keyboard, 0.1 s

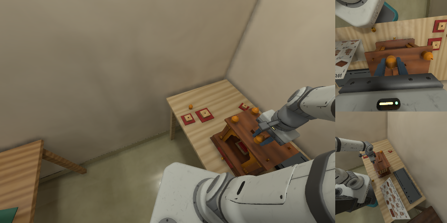R 370 489 224, -1 100 0, -38 -1 92, 30. Base. Camera 819, 0 81 59, 100 0 0

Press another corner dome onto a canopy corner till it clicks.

> d11 f5 s16 x30
